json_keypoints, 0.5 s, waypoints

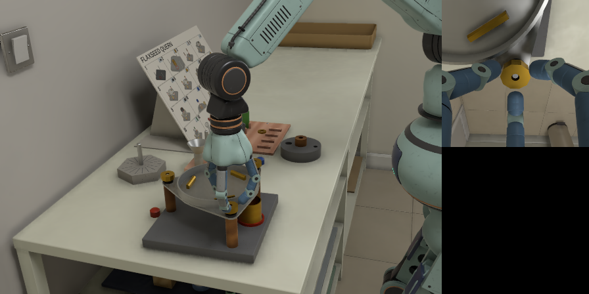R 396 423 133, 0 0 -100, -89 45 0, 32, tips 0 -24 147, 21 12 146, -21 12 146. Base. Camera 87 1248 647, 33 -85 -41, -94 -34 -5
{"arm": {"points": [396.3, 423.2, 253.4, 419.2, 411.6, 133.2, 372.4, 435.0, 133.5], "thumb": [0.0, -24.4, 146.6], "index": [20.8, 11.9, 146.4], "middle": [-20.8, 12.1, 146.4]}, "base": [0.0, 0.0, 0.000]}

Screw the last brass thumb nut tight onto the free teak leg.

{"arm": {"points": [396.5, 423.2, 241.7, 410.3, 415.4, 121.7, 381.4, 431.2, 121.8], "thumb": [0.0, -19.4, 146.6], "index": [16.8, 9.9, 146.4], "middle": [-16.8, 10.1, 146.4]}, "base": [0.0, -0.1, 0.000]}
